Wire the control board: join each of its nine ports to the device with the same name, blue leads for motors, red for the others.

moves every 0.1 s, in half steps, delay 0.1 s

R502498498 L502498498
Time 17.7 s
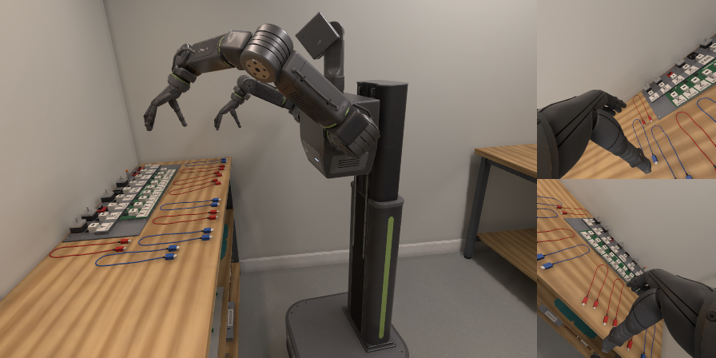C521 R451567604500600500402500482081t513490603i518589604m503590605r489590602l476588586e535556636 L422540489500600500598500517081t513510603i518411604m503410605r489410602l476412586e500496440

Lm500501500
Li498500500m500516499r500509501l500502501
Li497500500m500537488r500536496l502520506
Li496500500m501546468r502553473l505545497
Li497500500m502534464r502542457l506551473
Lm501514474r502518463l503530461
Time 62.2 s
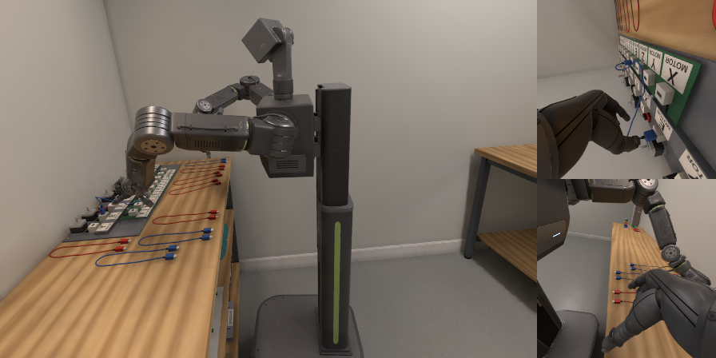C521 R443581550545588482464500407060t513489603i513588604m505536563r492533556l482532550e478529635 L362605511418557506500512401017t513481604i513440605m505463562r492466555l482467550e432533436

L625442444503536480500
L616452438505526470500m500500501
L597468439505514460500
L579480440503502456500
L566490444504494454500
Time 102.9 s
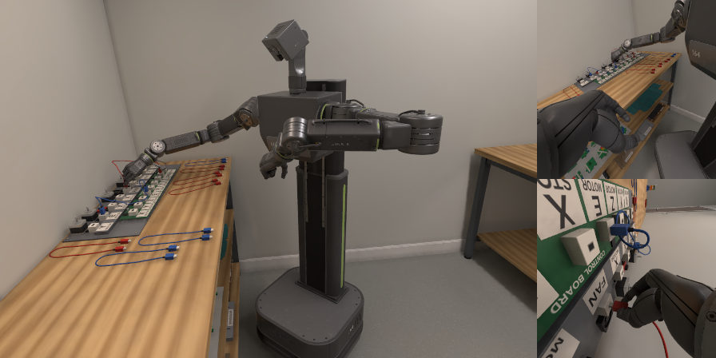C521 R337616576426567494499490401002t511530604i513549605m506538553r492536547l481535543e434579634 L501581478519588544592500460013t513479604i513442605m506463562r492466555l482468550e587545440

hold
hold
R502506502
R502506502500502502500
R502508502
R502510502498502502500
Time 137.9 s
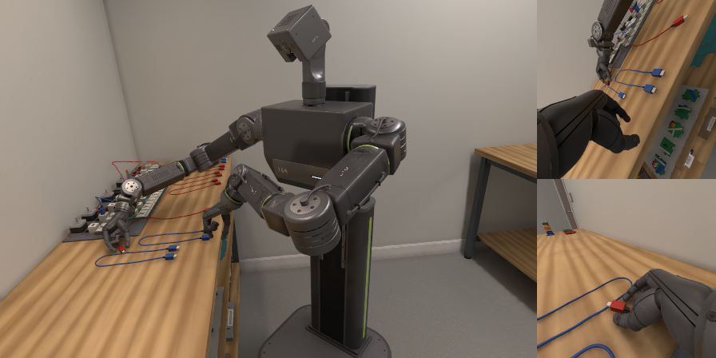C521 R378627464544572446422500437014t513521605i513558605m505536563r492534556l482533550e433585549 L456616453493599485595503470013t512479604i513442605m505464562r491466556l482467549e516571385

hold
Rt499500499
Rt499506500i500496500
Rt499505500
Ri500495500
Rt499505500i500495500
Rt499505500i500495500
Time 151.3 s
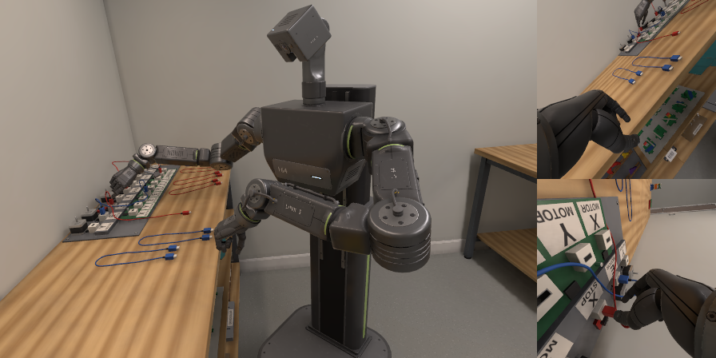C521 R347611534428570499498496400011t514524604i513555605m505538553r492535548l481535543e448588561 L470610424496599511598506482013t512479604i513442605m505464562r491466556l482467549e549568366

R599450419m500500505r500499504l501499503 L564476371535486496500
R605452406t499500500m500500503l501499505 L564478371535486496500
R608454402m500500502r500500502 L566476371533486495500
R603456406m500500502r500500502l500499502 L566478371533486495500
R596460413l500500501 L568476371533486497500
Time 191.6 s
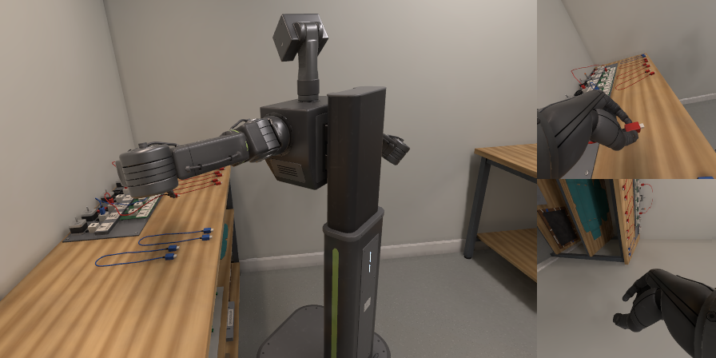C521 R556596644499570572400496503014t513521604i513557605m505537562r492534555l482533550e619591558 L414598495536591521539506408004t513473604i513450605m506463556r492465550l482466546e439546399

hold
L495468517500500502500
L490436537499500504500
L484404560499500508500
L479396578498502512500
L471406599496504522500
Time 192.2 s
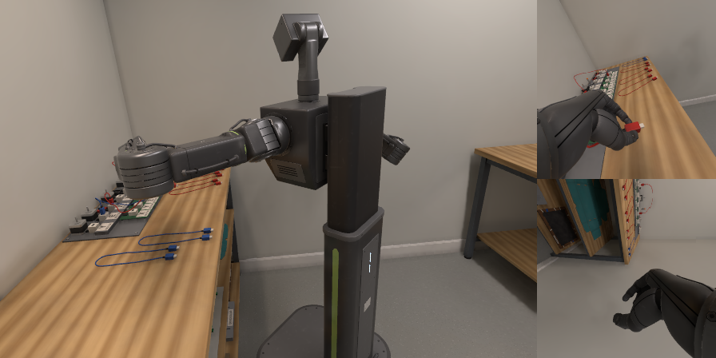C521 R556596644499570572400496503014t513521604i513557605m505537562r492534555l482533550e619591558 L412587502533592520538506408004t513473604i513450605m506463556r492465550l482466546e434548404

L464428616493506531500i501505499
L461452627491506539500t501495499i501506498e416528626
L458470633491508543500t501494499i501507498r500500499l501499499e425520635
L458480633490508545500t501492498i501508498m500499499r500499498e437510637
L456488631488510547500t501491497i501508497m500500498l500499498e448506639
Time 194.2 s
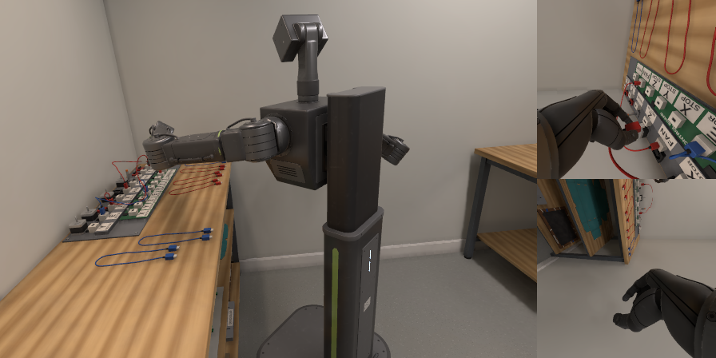C521 R556596644499570572400496503014t513521604i513557605m505537562r492534555l482533550e619592558 L366595576434575497506502400003t514472604i514450605m506463553r492464547l481465543e417559482

L481590507498504510500
L492576501499502506500
L498564498
L499544496t501494498i500506498
L501528496t501497499i500503499m500500501r500500501l501500501
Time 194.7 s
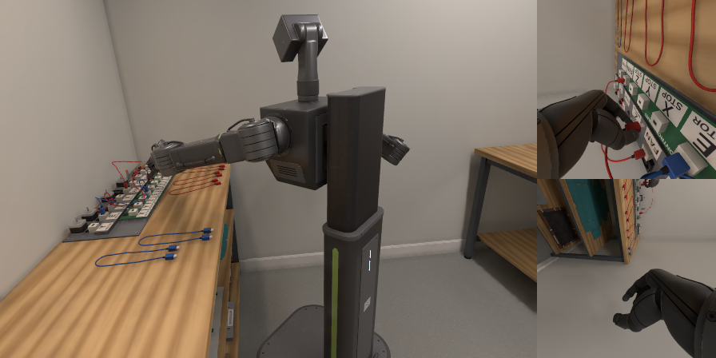C521 R556596644499570572400496503014t513521604i513557605m505537562r492534555l482533550e619592558 L363611579430571498504501400003t514472604i514450605m506463553r492464547l481465543e421566488

Lm500500502r500501502l501501502
Li500504499r500501502
Lm499500502r500501502
hold
hold
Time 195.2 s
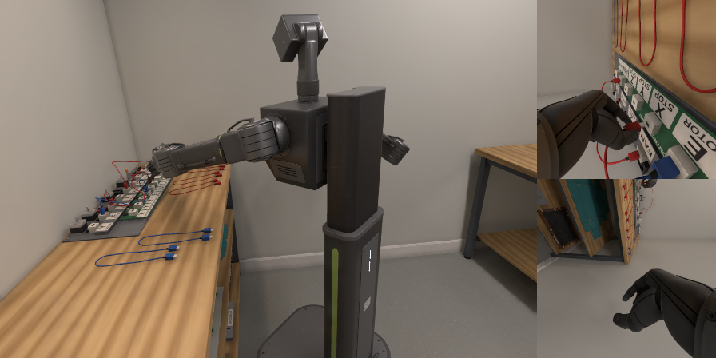C521 R556596644499570572400496503014t513521604i513557605m505537562r492534555l482533550e619592558 L363614579429571498504501400004t514473604i513450605m505463556r492465550l482466545e422568488

hold
hold
L501498494
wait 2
Lt499497500m500500501l500500501
L500498498
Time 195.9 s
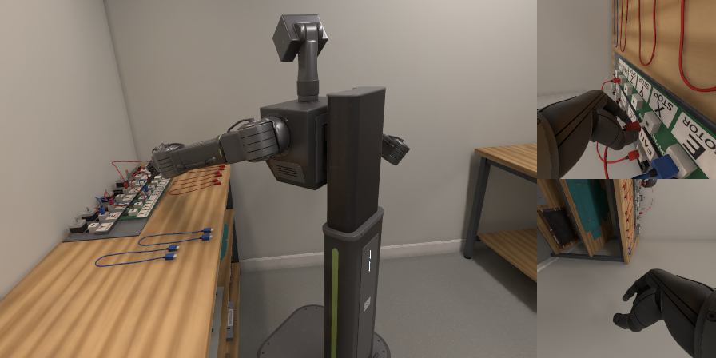C521 R556596644499570572400496503014t513521604i513557605m505537562r492534555l482533550e619592558 L363614578429571498504501400004t514473604i513450605m505463556r492465550l482466545e421568488

hold
Lt500495499i501505499
L500500498500498502500
L500504500499496508500
L502508500498496510500
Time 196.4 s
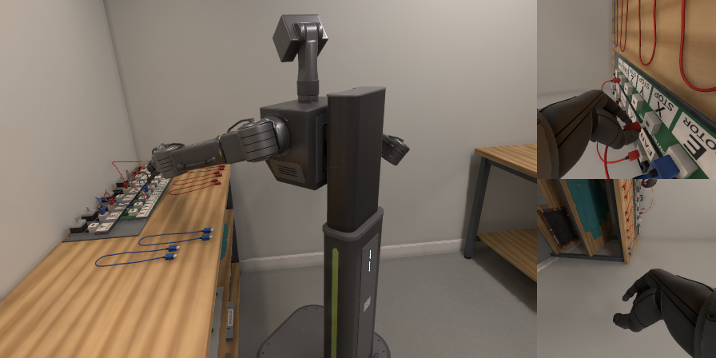C521 R556596644499570572400496503014t513521604i513557605m505537562r492534555l482533550e619592558 L363614578429570497504500400004t514473605i513450606m505463557r492465550l482466546e422568488

L502510500
L500510498
L500508498
L501506496500506500500
L501504496500516500500
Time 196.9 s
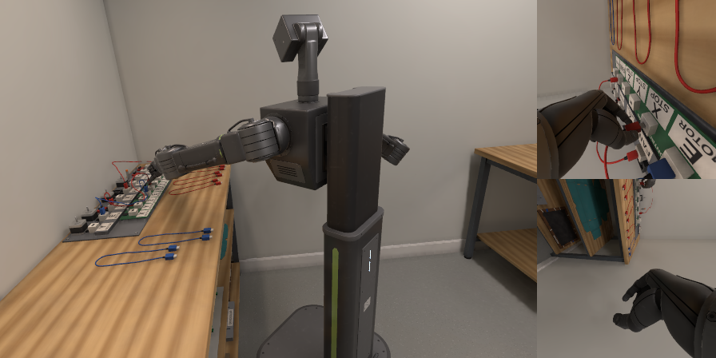C521 R556596644499570572400496503014t513521604i513557605m505537562r492534555l482533550e619592558 L363616579426568496506500400004t513473605i513450606m505463557r492465550l482466546e423570489

hold
L499502496500500500500
L498502500500482500500t501494498i501506498
L500502502500470500500t501493498i501507498m500500499
Lt501492497i501508497r500499499l500499499
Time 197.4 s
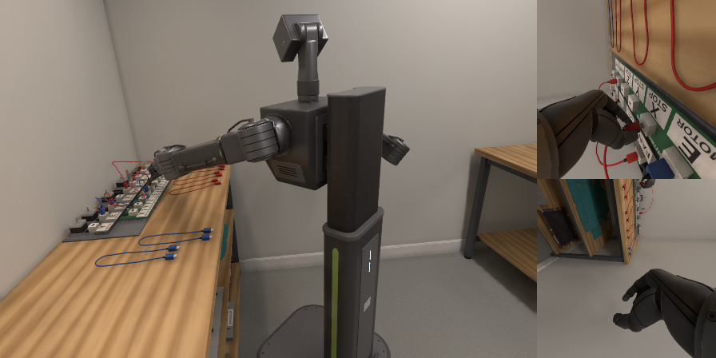C521 R556596644499570572400496503014t513521604i513557605m505537562r492534555l482533550e619592558 L363616579426568495507500400003t513473604i513450606m505463557r492465550l482466546e423570490

L502502498500494500500t502491498i501510497m500500498r500499498l500499498
L501502496500506500500t502490497m500500498
Lt503489497i502511497m500500498r500499498
Lm500499498l500500499
Li502511496
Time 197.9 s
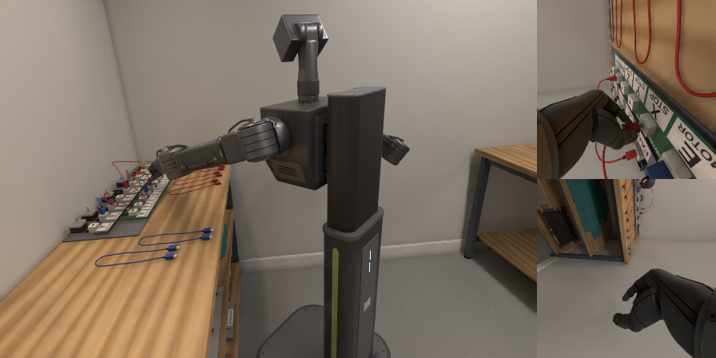C521 R556596644499570572400496503014t513521604i513557605m505537562r492534555l482533550e619592558 L363616579427568494508500400003t513472604i513450606m505463554r492464548l482465544e424570491

hold
L499502496
L499502496502502500500
L499502492506512501500
L500502490512520502500
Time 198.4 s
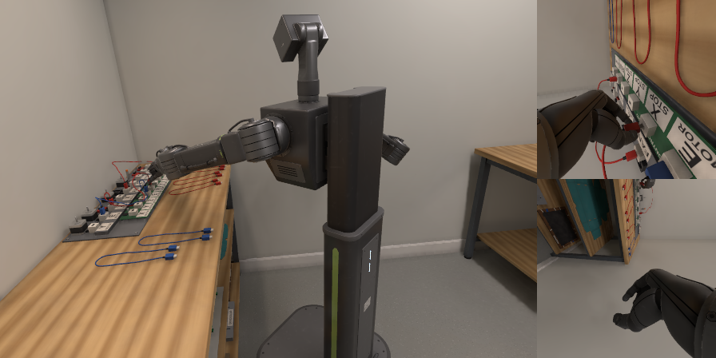C521 R556596644499570572400496503014t513521604i513557605m505537562r492534555l482533550e619592558 L363616579426567495507500400003t513472604i513451606m505462553r492464547l482465543e423570491

L499502492512510502500
L501502496508492501500
L500502500504476501500
L502502502500470500500
L500502500500484500500
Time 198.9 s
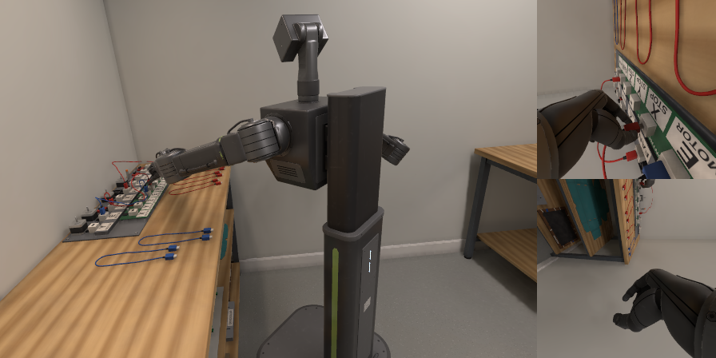C521 R556596644499570572400496503014t513521604i513557605m505537562r492534555l482533550e619592558 L363616579426567498508505400003t513472604i513451606m505462553r492464547l482465543e423572488

L501502496500500500500
L499504494500508500500
L499504494500508500500
hold
hold
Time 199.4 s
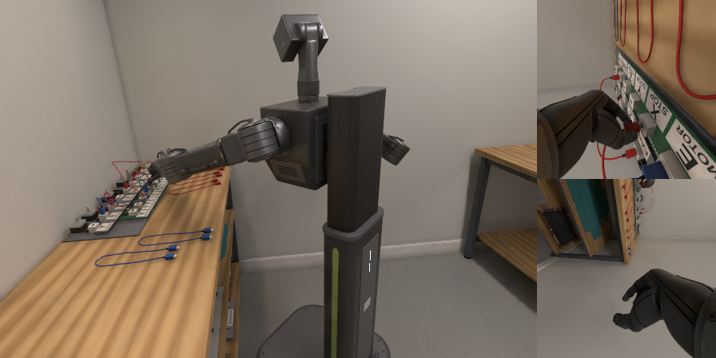C521 R556596644499570572400496503014t513521604i513557605m505537562r492534555l482533550e619592558 L363616578426567496510505401003t513472604i513451606m505462553r492464547l482465543e423573489

hold
hold
L500504498t504481493i503518492m500501501
L500504498502500502500t506471486i506528485l501500501
L500506498502498502500t506467482i507531481l501500500
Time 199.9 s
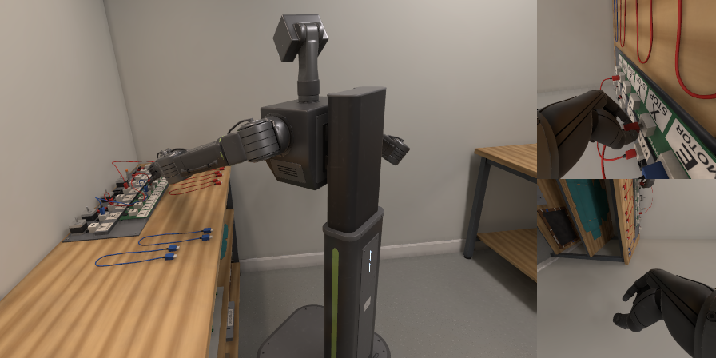C521 R556596644499570572400496503014t513521604i513557605m505537562r492534555l482533550e619592558 L363616579425566497509505401002t513472604i513451605m505463554r492464547l482465543e423573489

L501506496504496503500i507532481m500500499
L499508496506494501500
L499508496508492499500
L499510496508492499500
L499510496506494499500
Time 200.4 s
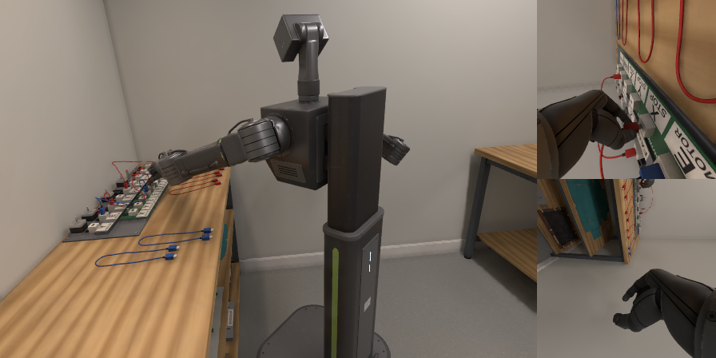C521 R556596644499570572400496503014t513521604i513557605m505537562r492534555l482533550e619592558 L363617578425566497512509401001t512470603i513451606m505463553r492464547l482465543e424574488

Lt508469484
hold
L497508495500498500500
hold
hold
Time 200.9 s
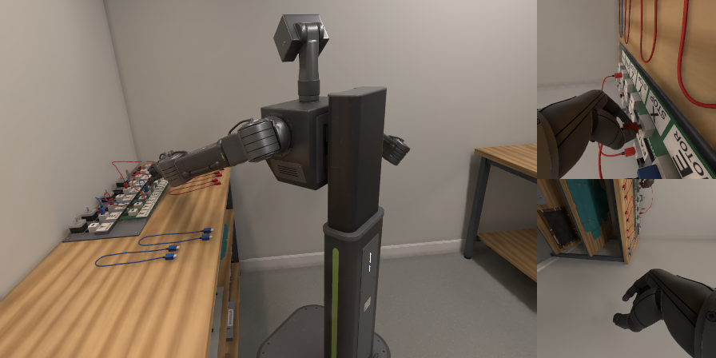C521 R556596644499570572400496503014t513521604i513557605m505537562r492534555l482533550e619592558 L363617578425566496514511402001t511470603i513450606m505463553r492464547l482465543e424575488

hold
hold
L499510496506498503500
L501510494509498508500t510470484
L501512494509496506500
L499512494508496503500
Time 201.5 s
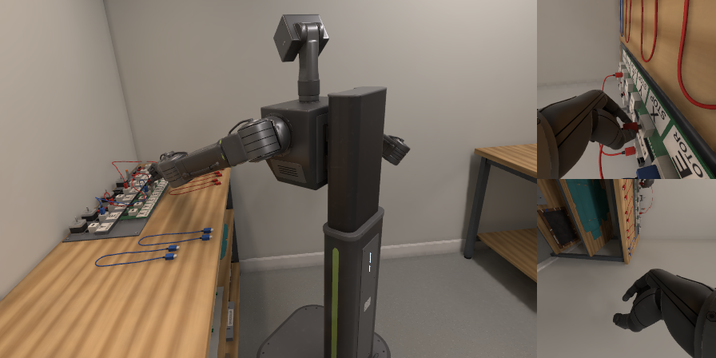C521 R556596644499570572400496503014t513521604i513557605m505537562r492534555l482533550e619592558 L363617578424565497515513402001t511470603i513450606m505463553r492464547l482465543e424576488

L497514495
L497514495504496501500
L497516495
L495518495502496500500
L495520495502496498500
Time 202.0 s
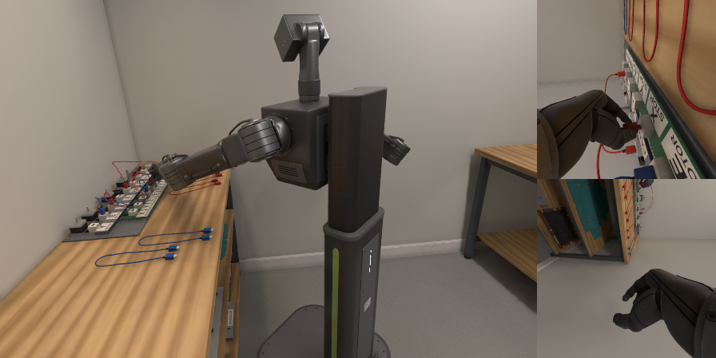C521 R557596644499570572400495503014t513521604i513557605m505537562r492534555l482533550e619592558 L364617578422563498516518403001t511470603i513450606m505463553r492464547l482465543e425578487

L495520495502496498500
L495522495t506470484i507533480
L495522495
L495520495500498498500
hold
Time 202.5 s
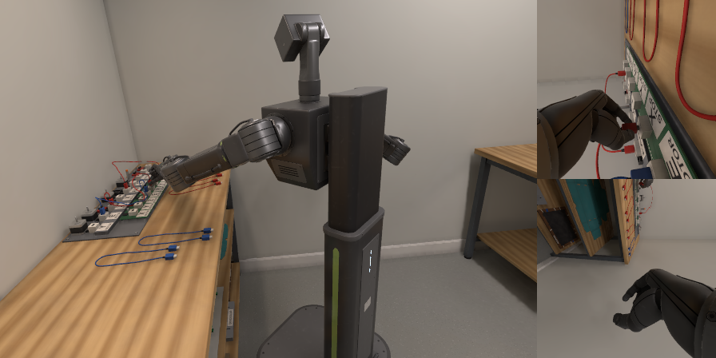C521 R557596644499570572400495503014t513521604i513557605m505537562r492534555l482533550e619592558 L364618578422563498518519404000t508469603i513450606m505463553r492464547l482465543e425579488

hold
Lt513473486
hold
hold
L493510491t507486495i503519492
L493506491t499500500i500501500e498494500
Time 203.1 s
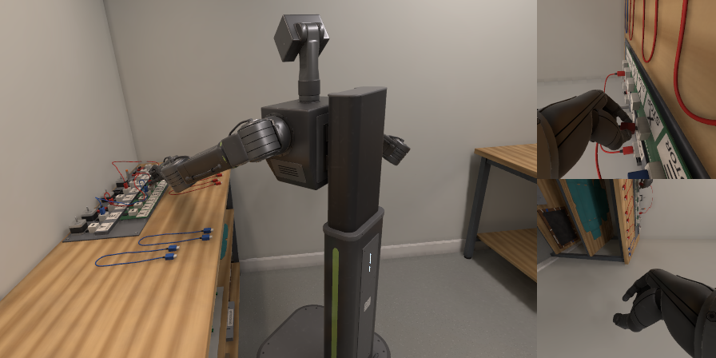C521 R557596644499570572400496503014t513521604i513557605m505537562r492534555l482533550e619592558 L364619579422563498518520404000t505467602i514449606m505463553r492464547l482465543e425579488

L493504491t500501500i499500500
L495498493496500497500t500503500i499500499
L498480500487502492500t501503500i500500499
L499462504474504486500t501503500i500499499
L501452508470502483500t503507502i499496500m500500503r500500501l500500502
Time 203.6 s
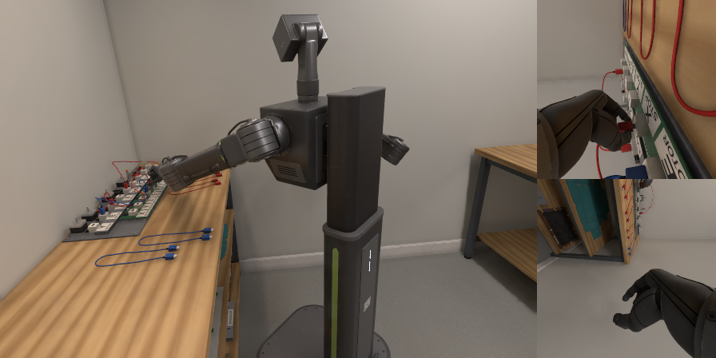C521 R556596644499570572400496503014t513521604i513557605m505537562r492534555l482533550e619592558 L363619578423564497519517403002t505469601i513446606m505463553r492464547l482465543e425578487

L503456509474498484500t505507502m500500505r500503503l500501503
L503468505484496489500t506506502i500499500r500502505l501502503
L502480502m500500502r500501503l500501504
L500490498496496497500m500501504r500500502
Lt502501501m500501504r500500502l500500502
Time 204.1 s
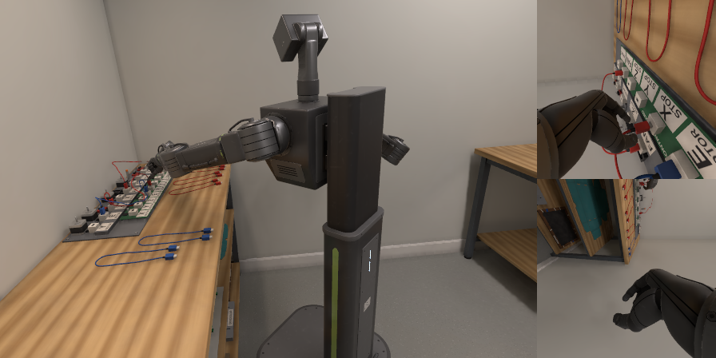C521 R556596644499570572400496503014t513521604i513557605m505537562r492534555l482533550e619592558 L363612579430569486520500402012t511477604i513443606m505463558r492466552l482467548e425569494

Lm500501503
Lm500500502r500500502l500500501
Ll500500501
Lm500499501r500500502
L497500495t500494500i500506500
L491504494
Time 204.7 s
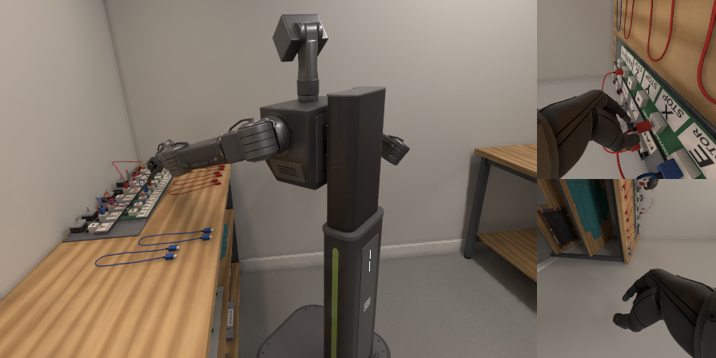C521 R556596644499570572400496503014t513521604i513557605m505537562r492534555l482533550e619592558 L363612579430570485521500402012t513478605i513443606m505464562r492466555l482467550e425569494

L489504494t500494500i500507500
Lt500494500i501507500
L496500497t500495500i501507500
Lt500494499i501507499
Lt500494500
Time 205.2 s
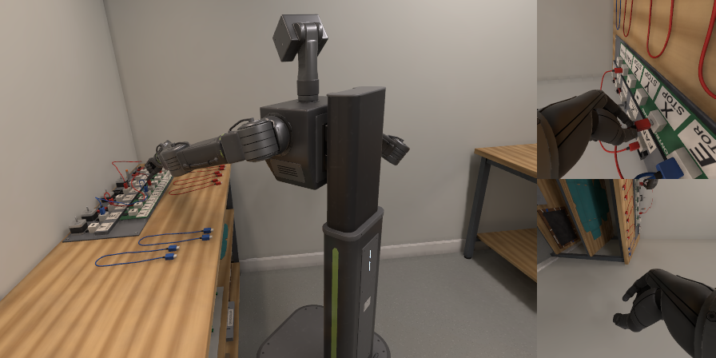C521 R556596644499570572400496503014t513521604i513557605m505537562r492534555l482533550e619592558 L361612579430570485521500402000t513469605i514453606m505463562r492466556l482467550e425569495

Lt500494498i501507498
Lt501489496i502512496m500500498r500500498l500500498
L501502496t501486495i502516494m500500497l501500498
L503502496502498500500r500500497
L505504497502494500500m500500497l501500498
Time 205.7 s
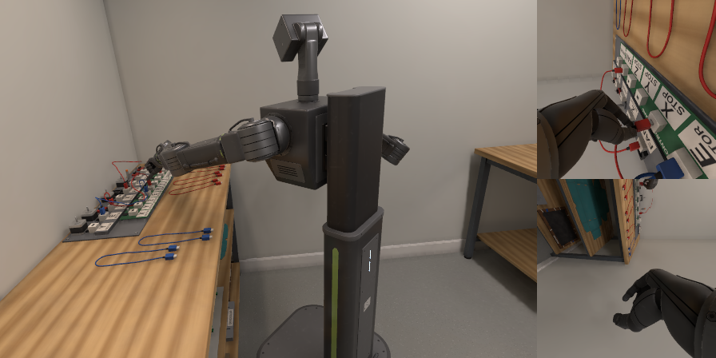C521 R556596644499570572400496503014t513521604i513557605m505537562r492534555l482533550e619592558 L361612579430570485521500402000t512468605i514455606m505463560r492466554l482467548e425569495

L507506495500492500500r500500498
L509508495500492500500m500500497r500500498l500500498
L509508495500492500500
Lm500500497r499500498l500500498
hold
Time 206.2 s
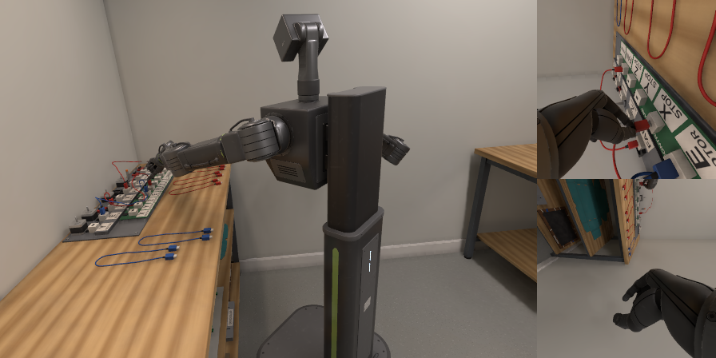C521 R556596644499570572400496503014t513521604i513557605m505537562r492534555l482533550e619592558 L363613579430569482526501403000t511467605i514454606m505463556r492466551l482467545e426570496

Lm500500498r500500498l500499498
hold
Lm500499498r500499498
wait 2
L501510496
L501512496
L501516494
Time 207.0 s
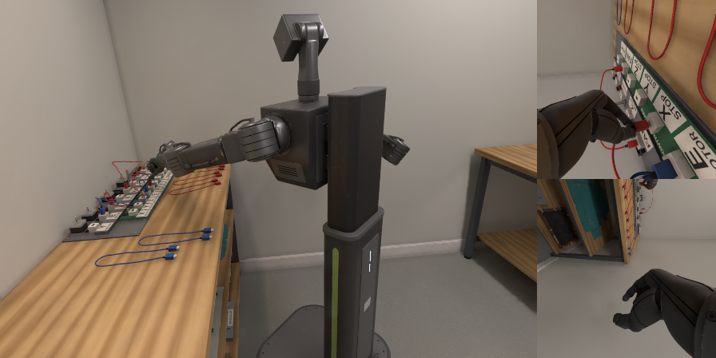C521 R556596644499570572400496503014t513521604i513557605m505537562r492534555l482533550e619592558 L363613579430569481527501404000t511467605i514454606m505462553r492466548l482466543e426570496

L499518494
L499520494
L497522493
L497524493
L497526491
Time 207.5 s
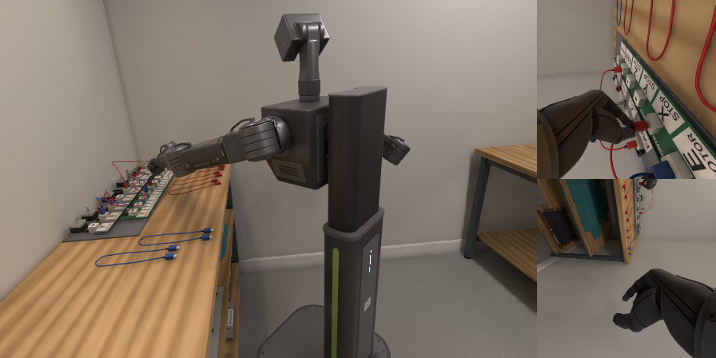C521 R557596644499570572400495503014t513521604i513557605m505537562r492534555l482533550e619591558 L363613579430569482526502404000t510467605i513454606m505462553r492466548l482466543e426570496

L497528491
L495530491
hold
hold
hold
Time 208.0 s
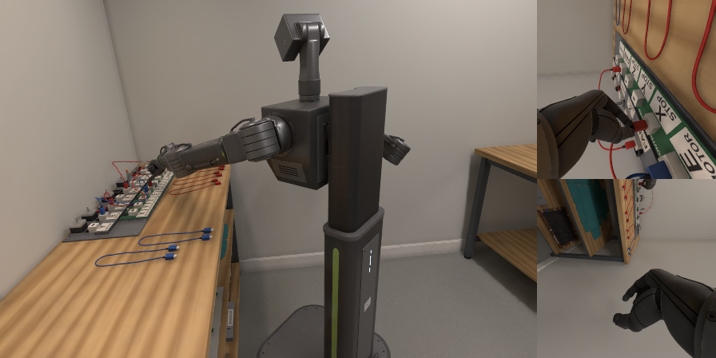C521 R557596644499570572400495503014t513521604i513557605m505537562r492534555l482533550e619591558 L363614579430569482526502404000t509466604i513453606m505462553r492466548l482466543e427571496

hold
L497518493
L499514494
L499510496
L499506496
L499502496
L501500496
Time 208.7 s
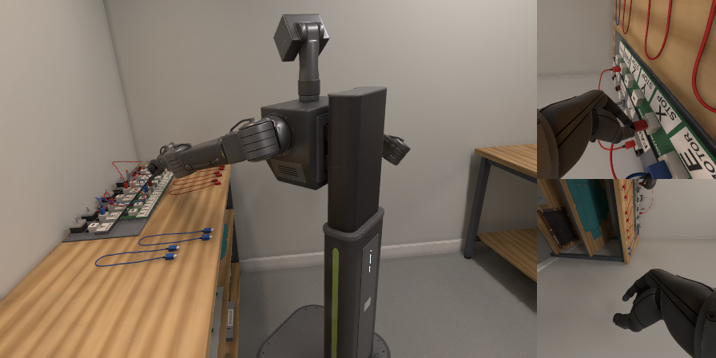C521 R556596644499570572400496503014t513521604i513557605m505537562r492534555l482533550e619592558 L363614579430569482527501404000t510466605i513453606m505462553r492466548l482466543e426571496

L501496496
L501494496
L501494496
L503494496
hold
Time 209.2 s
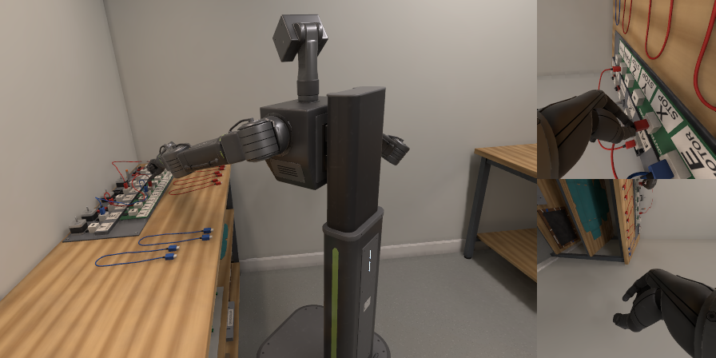C521 R556596644499570572400496503014t513521604i513557605m505537562r492534555l482533550e619592558 L363614579431570481527501404000t511467605i514454606m505462553r492466548l482466543e426570495

hold
hold
hold
hold
L503494496
hold
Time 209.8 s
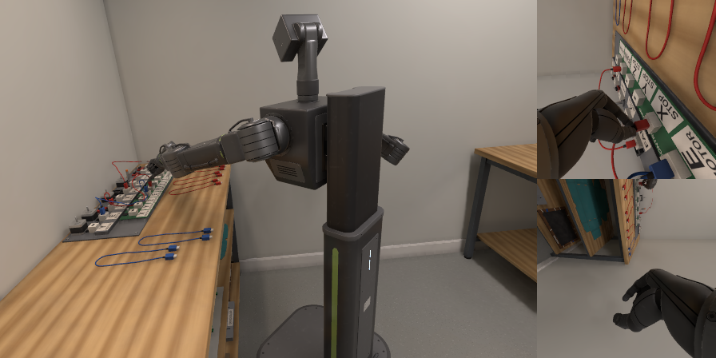C521 R556596644499570572400496503014t513521604i513557605m505537562r492534555l482533550e619592558 L363614579431570481527500404000t512467605i514454606m505462553r492466548l482466543e426570495

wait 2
Lt501490496i502513495m500500501r500499500l500499500
Lt501499498i501502498m500501504r500500502l500500501
Lt500510499i499491499m500499506r500500504l500501504
Lt500513500i499487499m500501508r500502505l501502506
Lt500512500i499486499l500501505
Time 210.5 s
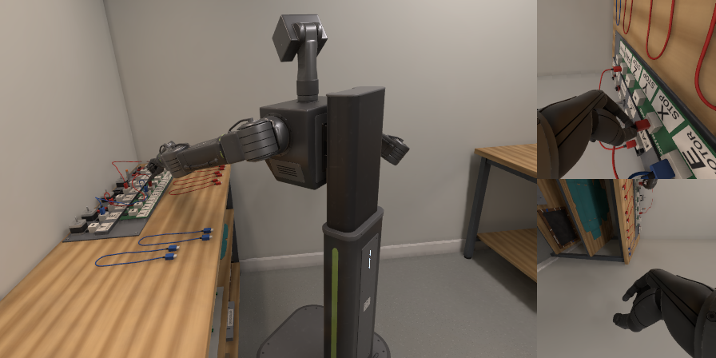C521 R556596644499570572400496503014t513521604i513557605m505537562r492534555l482533550e619592558 L363613579431570481527501404003t513472604i514450605m505462558r492466551l482467546e426570495

Li499493500r500501503
Lt500502500m500500501
hold
Lr500499501
L503498496
L512488500
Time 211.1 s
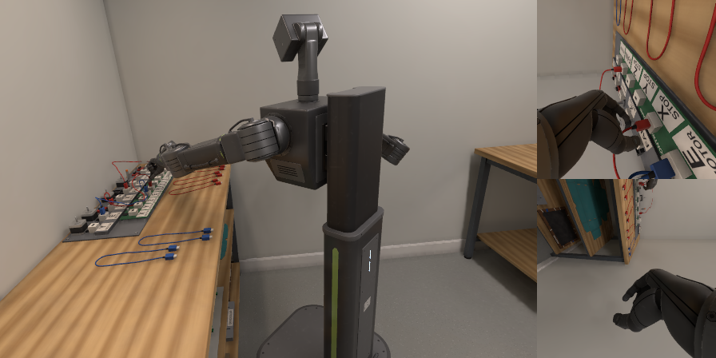C521 R556596644499570572400496503014t513521604i513557605m505537562r492534555l482533550e619592558 L363613578431570481527501404017t512481604i512440605m505463562r492466555l482467550e426570495

L530468503e489482494
L551448500e481476481
L565434487e473478465
L577428464500500498500e467480444
L585424439501500496500
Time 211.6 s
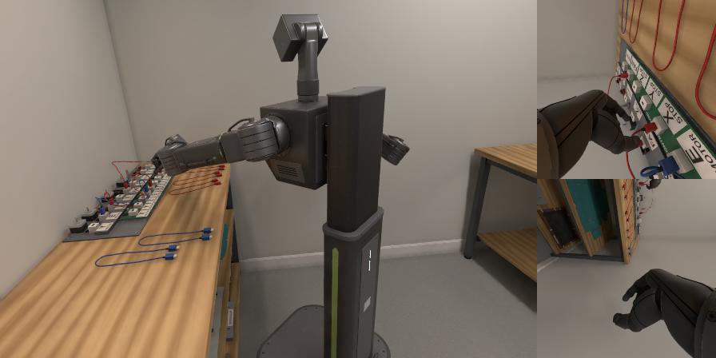C521 R556596644499570572400496503014t513521604i513557605m505537562r492534555l482533550e619592558 L373604578431570481527501404017t512481604i512440605m505463562r492466555l482467550e422567490

L585434417502500486500
L578454399502502474500
L567478390504504462500
L557496388505504456500
L553506389506504452500e485496384
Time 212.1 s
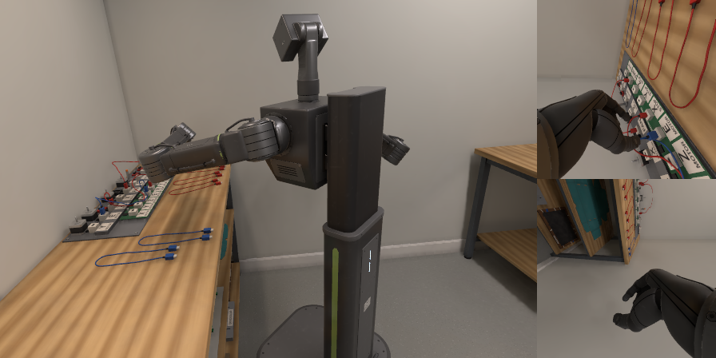C521 R556596644499570572400496503014t513521604i513557605m505537562r492534555l482533550e619591558 L387596562440579484525500403017t512481604i512440605m505463562r492466555l482467550e416565474

L551510391508504451500
L549512391508504451500
L549512391508504451500
L549512391506504450500
L549514391506504450500
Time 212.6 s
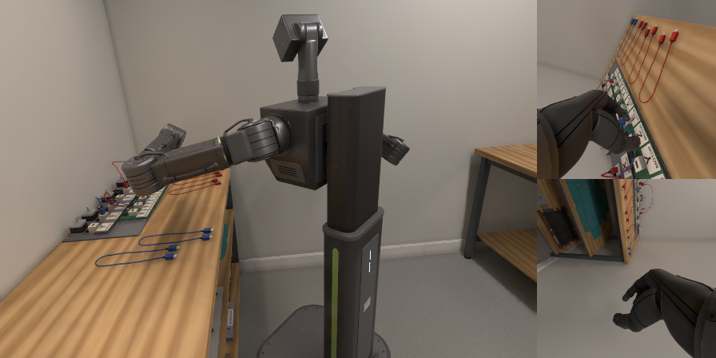C521 R556596644499570572400496503014t513521604i513557605m505537562r492534555l482533550e619592558 L399599539471595491521497402017t512481604i512440605m505463562r492466555l482467550e415565445

L548512392508504451500
L546514392508504451500
L546514392508504451500
L546516392508506451500
L548514392508504451500
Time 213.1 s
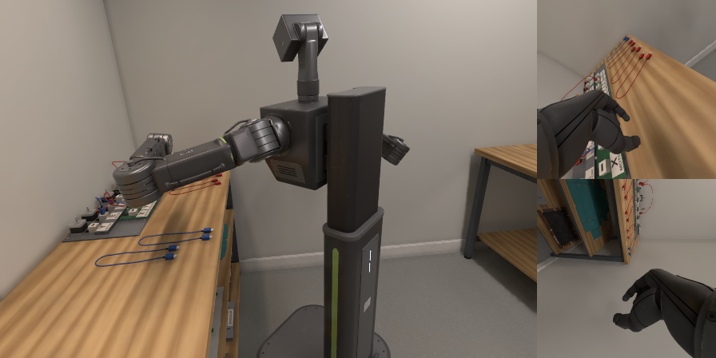C521 R556596644499570572400496503014t513521604i513557605m505537562r492534555l482533550e619592558 L409603518503600496517496401017t512481604i512440605m505463562r492466555l482467550e422561423

L548514392508504451500
L548514392508504451500
L548516392508504451500
L546516394508504451500
L546516394508504451500
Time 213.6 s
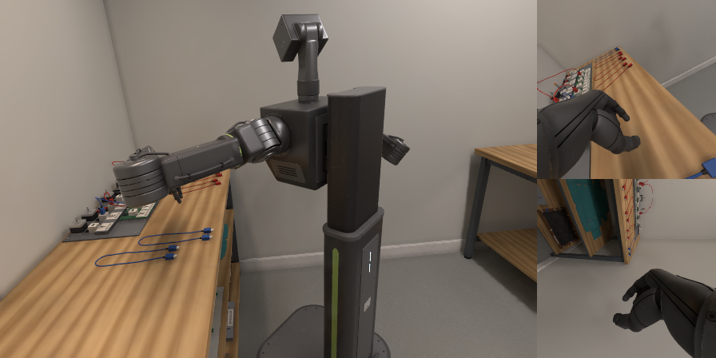C521 R556596644499570572400496503014t513521604i513557605m505537562r492534555l482533550e619592558 L419605499532595500512496401017t512481604i512440605m505463562r492466555l482467550e430554408

L546516394508504451500
L546518394510504451500
L543524400510504455500
L539534409509504459500
L530546430505502468500
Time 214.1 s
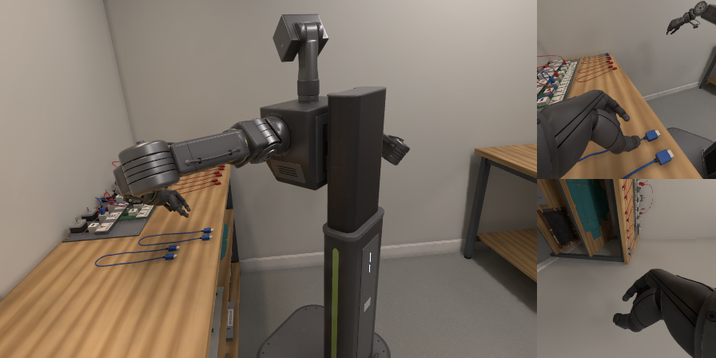C521 R556596644499570572400496503014t513521604i513557605m505537562r492534555l482533550e619592558 L430610477563578505508499400017t512481604i512440605m505463562r492466555l482467550e440544398

L519558457503502480500
L510554479
L503536492
hold
hold
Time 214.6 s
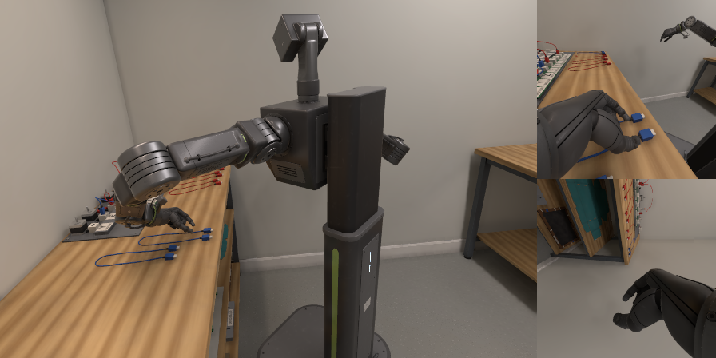C521 R556596644499570572400496503014t513521604i513557605m505537562r492534555l482533550e619592558 L432618472569572505507500400017t512481604i512440605m505463562r492466555l482467550e439546399

hold
hold
hold
hold
L500502502
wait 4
